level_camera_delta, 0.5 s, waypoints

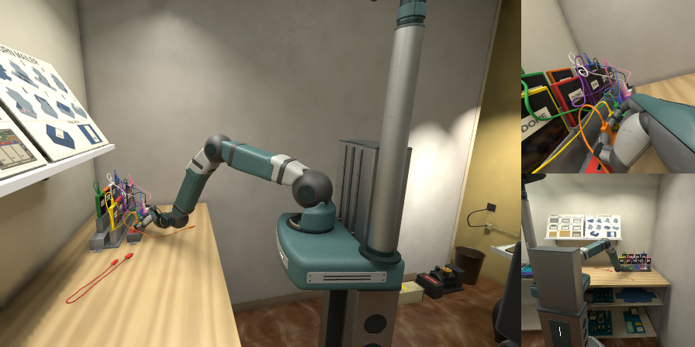R -530 455 1028, -89 43 -16, -23 -10 97, 4, tips 20 33 107, 19 59 108, 6 45 63. Base. Camera 501, 1 20 98, 100 -3 0

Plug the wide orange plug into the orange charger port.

R497512498501499499496t500521487i503482488m500499500 B500500500
